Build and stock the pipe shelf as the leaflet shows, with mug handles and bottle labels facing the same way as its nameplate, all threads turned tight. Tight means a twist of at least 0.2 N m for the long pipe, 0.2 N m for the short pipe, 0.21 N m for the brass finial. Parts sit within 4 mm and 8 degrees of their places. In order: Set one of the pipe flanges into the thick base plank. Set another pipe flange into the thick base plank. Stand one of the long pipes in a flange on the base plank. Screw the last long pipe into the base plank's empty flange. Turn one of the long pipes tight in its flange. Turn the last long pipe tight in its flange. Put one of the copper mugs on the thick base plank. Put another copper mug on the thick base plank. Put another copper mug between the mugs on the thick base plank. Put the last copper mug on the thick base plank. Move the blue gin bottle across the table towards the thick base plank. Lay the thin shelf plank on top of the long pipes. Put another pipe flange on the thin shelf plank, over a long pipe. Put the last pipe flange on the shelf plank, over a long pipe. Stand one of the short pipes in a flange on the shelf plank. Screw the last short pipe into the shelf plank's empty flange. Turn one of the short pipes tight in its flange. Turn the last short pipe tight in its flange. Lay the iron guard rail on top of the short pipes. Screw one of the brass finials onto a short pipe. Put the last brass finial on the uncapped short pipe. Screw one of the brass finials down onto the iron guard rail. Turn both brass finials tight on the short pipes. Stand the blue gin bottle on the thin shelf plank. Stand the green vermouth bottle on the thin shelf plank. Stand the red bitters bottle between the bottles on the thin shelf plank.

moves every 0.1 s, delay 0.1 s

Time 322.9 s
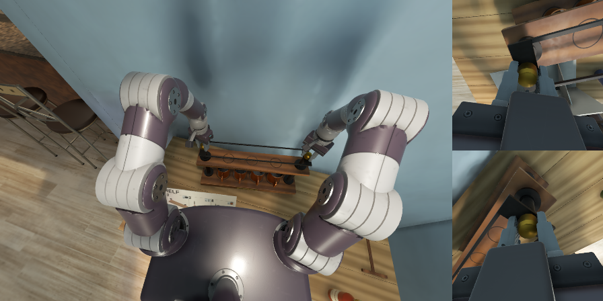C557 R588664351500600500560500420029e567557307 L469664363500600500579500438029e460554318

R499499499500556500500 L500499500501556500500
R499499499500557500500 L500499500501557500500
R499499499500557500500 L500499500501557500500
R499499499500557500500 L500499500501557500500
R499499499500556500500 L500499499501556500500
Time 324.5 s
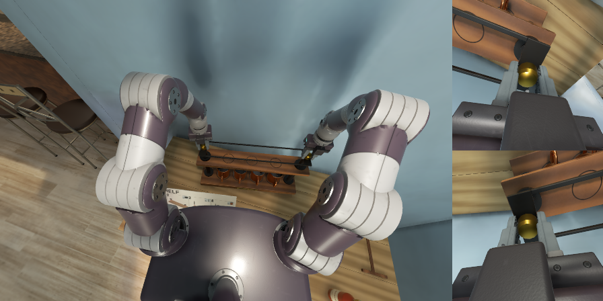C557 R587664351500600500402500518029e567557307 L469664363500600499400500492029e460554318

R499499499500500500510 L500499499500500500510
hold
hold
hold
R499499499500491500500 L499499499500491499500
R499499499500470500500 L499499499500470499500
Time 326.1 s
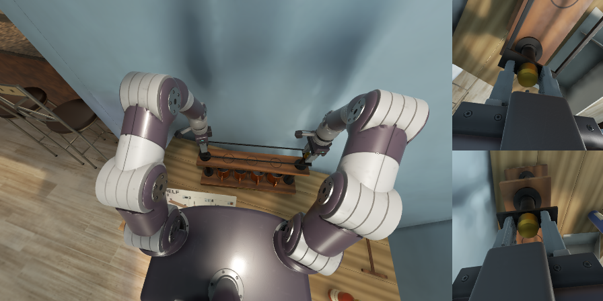C557 R587664351500600500507500400039e567557307 L469664363500600500533500406039e460554318

R500499499500444500500 L499499499499444500500
R499499500500444500500 L499500499500444500500
R499499499500444500500 L499500499500444500500
R499499499500443500500 L499499499500443500500
R500499499500444500500 L500499499500444500500
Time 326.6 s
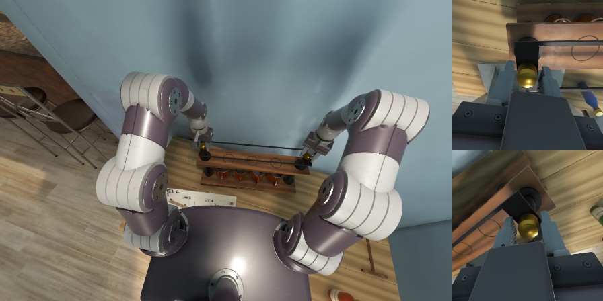C557 R587664351499600500589501454039e567557307 L469664363500600499598500479039e460554318

R500499499500443500500 L500499499500443500500
R499499498501444500500 L500499499500444500500
R499499499501444500500 L499499499500444500500
R499499499500444499500 L499499498500444500500
R500499499500444499500 L499499499500444500500
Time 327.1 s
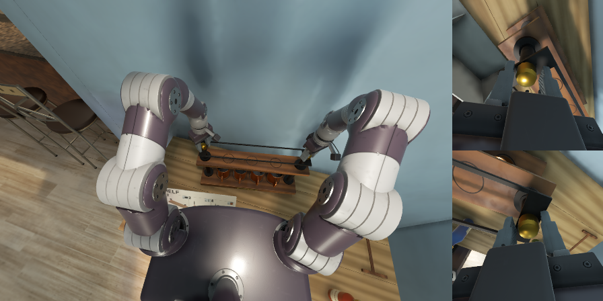C557 R587664351499600500585501552039e567557307 L469663363500600499568501573039e460554318

R499499499500444500500 L500500499500444500500
R499499499501443500500 L500500499500443500500
R499499499501444500500 L500499499500444500500
R500499498500444500500 L499499499501443500500
R500499499500444500500 L499499499501443500500
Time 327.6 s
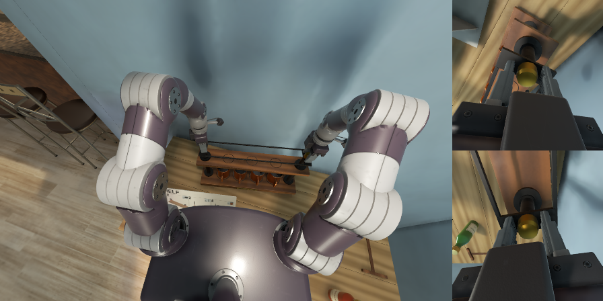C557 R587664351499600500500500600039e567556307 L469664363501600498473502596039e460554318

R499499499501444500500 L499499499500444500500
R499499499501452500500 L499499499500453500500
R499499499500473500500 L500499499500473500500
hold
R500499499
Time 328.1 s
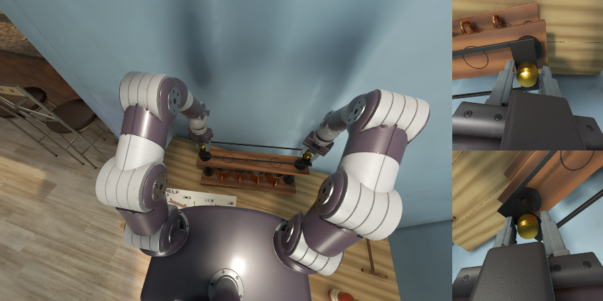C557 R587664351499600500425500566039e567557307 L469664363501600500410501543039e460554318

R500499499500500500477 L499500499500501500477
hold
hold
hold
hold
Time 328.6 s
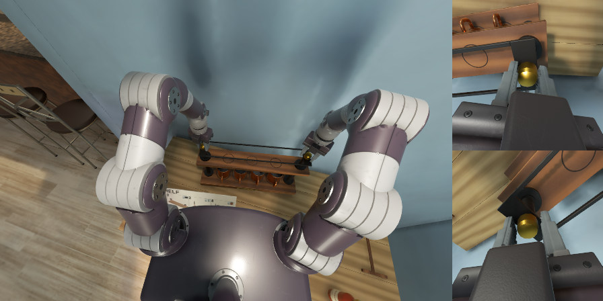C557 R587664351499600500424500565039e567557307 L469664363501600499409501542030e460554318

hold
R499499499500509500500 L500499498500508500500
R499499499500530500500 L500500498500529500500
R499499499500548500500 L500500498500548500500
R499499499500556500500e499503498 L499500498500556500500e501501502
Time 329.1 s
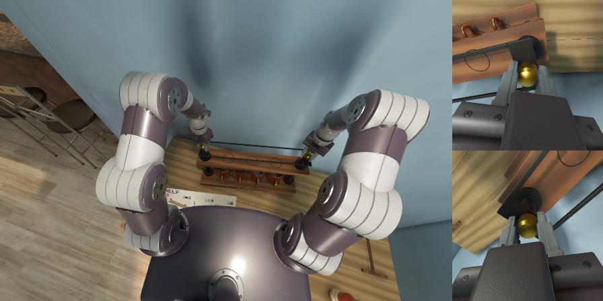C557 R587664351499600500437500578029e567557307 L469664363501600499418501557030e460554318

R499499499500556500500 L499500499500556500500
R499499499500557500500 L499500499500557500500
R499499499499557500500 L499500499500557500500
R499499499499556500500 L499500499500556500500
R499499499499557500500 L499500499500557500500
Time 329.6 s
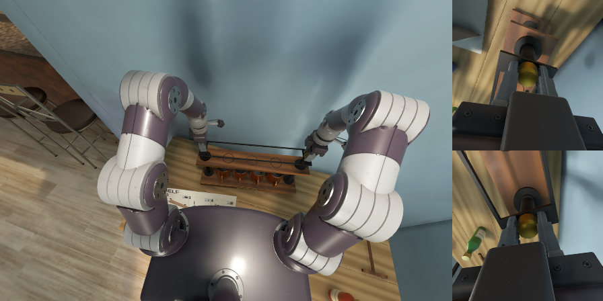C557 R587663351499600501533500594029e567557306 L469663363500600499506501600030e460554319

R499499499499556500500 L499500499500556500500
R499499499499556500500 L499500500500557500500
R499499499499556500500 L499500500500556499500
R499499499500557501500 L499500500500557499500
R499499499500556501500 L499499500501556500500
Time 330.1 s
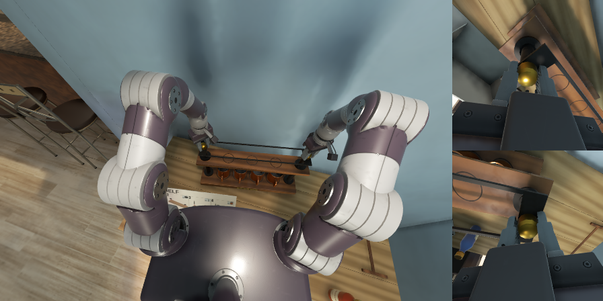C557 R587663351500600500598500520029e567557307 L469663363500600499589501546030e460554319

R499499499500556501500 L499499500501556500500
R499499499500557500500 L500499500500556500500
R499499499500557500500 L500499500500557500500
R499499499500556501500 L500499500500557499500
R499499499500556501500 L500499500500556499500
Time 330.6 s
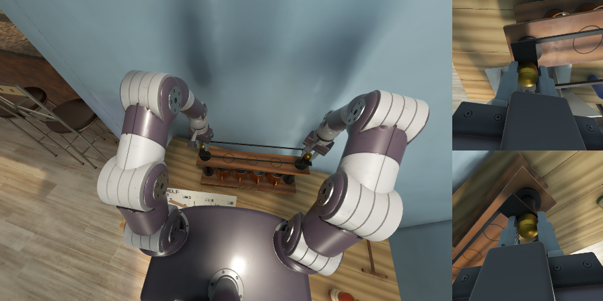C557 R588663351500600500567500426029e567557307 L469663363499600499585500447030e460554318

R499499499500557500500 L500499500501556499500
R499499499500557500500 L501499500501556499500
R499499499500556500500 L501499500500556500500
R499499499500556500500 L501499500500557500500
R499499499500557501500 L501499499500557500500
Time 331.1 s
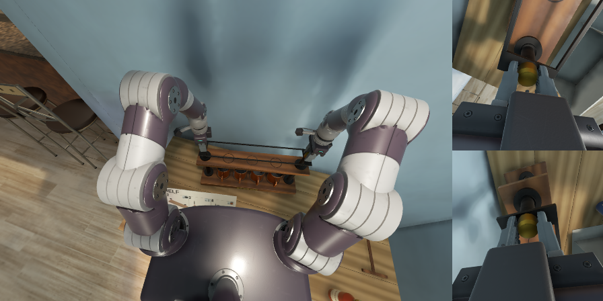C557 R588663351500600500472500404029e567557307 L469663363500600500500500400030e460554318

R499499499500557501500 L501499499500557499500
R499499499500556500500 L501499499500556499500
R499500499500557500500 L501499499500557499500
R499500499500557500500 L501499499501557499500
R499500499500547501500 L500499499501547499500
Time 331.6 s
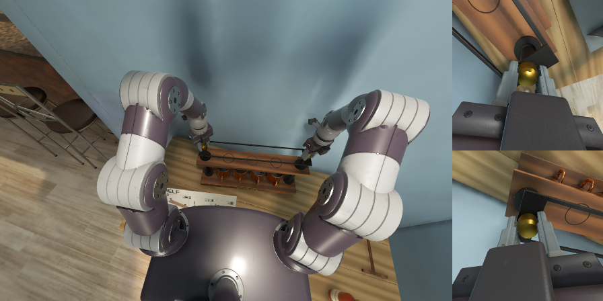C557 R588663351500600500403500475029e567556307 L469663363500600499414500450030e460554318

R499500499500527501500 L500499499500527499500
R499500499500509500500
hold
hold
hold
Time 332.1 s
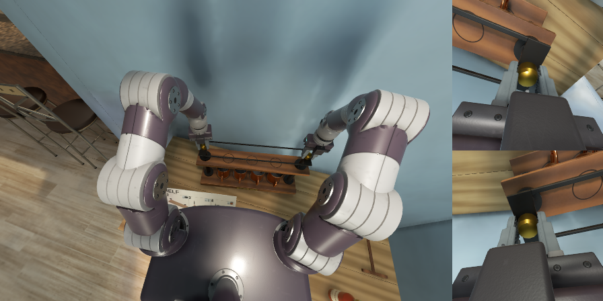C557 R587663351500600500402500519029e567556307 L469663363500600500400500491030e460554318

hold
hold
L501499498
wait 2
R499500499500499501510 L501499498500500499510
hold
R499500499500500500500
hold
R499498499500491500500 L499499499500493500500
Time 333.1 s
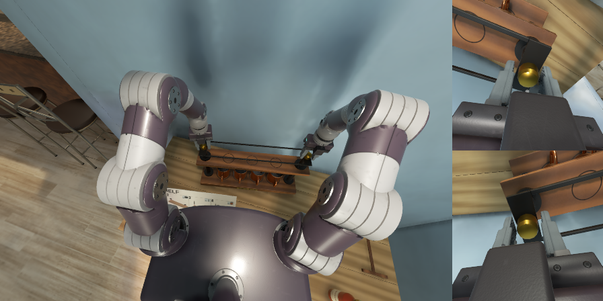C557 R587664351499600500402499519039e567557307 L469663363501600500400501491040e460554318

R499498499500471500500 L499499499500474500500
R500499499500454500500 L499500499500458500500
R500499499500447500500 L499500499500451500500
R499500498500445500500 L499499499500450500500
R499500499500445500500 L499499499500450500500
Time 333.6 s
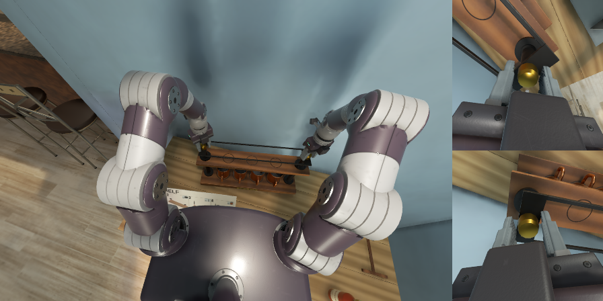C557 R587663351500600500407499463040e567557307 L469663363501600500418501443040e460554318

R499500499500445500500 L499500499500450500500
R499500500500445500500 L499500499500450500500
R498500499500445500500 L499499499500450500500
R498500499500444500500 L499499499500450500500
R499500499500445500500 L499499499499450500500
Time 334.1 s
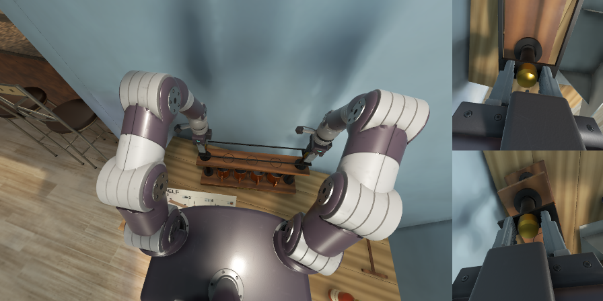C557 R587663351500600500481500402039e567556307 L469663363500600500495500400040e460553318

R500500498500446500500 L500499499499450500500
R500500499500445500500 L500499499500450500500
R500500499500444500500 L500499499500450500500
R500500499500446500500 L500499499500451500500
R500500499500446500500 L500500499500450500500
